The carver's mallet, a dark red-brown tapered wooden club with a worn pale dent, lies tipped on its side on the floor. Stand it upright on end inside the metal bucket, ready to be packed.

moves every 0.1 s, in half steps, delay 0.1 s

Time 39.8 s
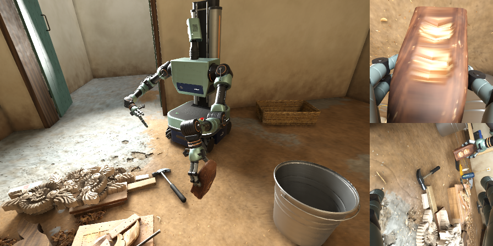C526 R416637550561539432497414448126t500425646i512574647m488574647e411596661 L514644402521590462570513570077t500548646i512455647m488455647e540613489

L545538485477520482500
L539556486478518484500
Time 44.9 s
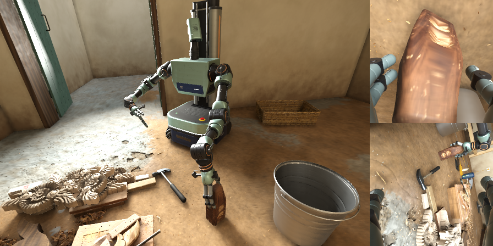C526 R416637550561539432497414448126t500425646i512574647m488574647e411596661 L526667397527594480548505587095t500556645i512445647m488445647e542605481

L505496497511472520500
L503496496509472520500
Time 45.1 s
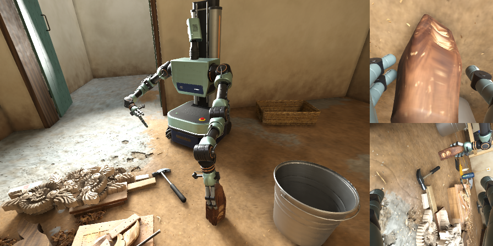C526 R416637550561539432497414448126t500425646i512574647m488574647e411596661 L526667397520597490535503594095t500556645i512445647m488445647e542600477

L502498498508472522500
L502498500507472521500
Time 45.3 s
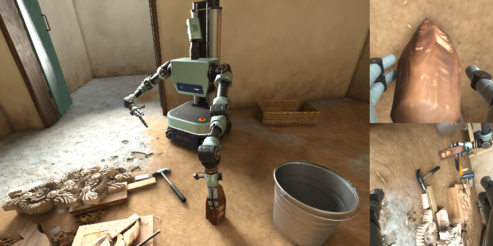C526 R416637550561539432497414448126t500425646i512574647m488574647e411596661 L526667397513599495524502597095t500556645i512445647m488445647e542595474

L504498499505470521500
L504498501502472523500
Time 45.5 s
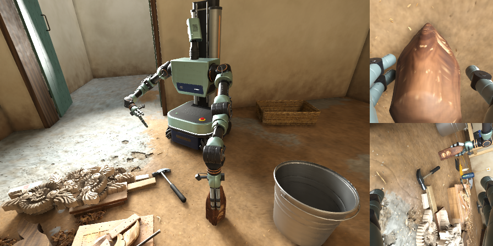C526 R416637550561539432497414448126t500425646i512574647m488574647e411596661 L526667397507600498516500599095t500556645i512445647m488445647e544593473

L506498501500470522500
L504498501498472522500
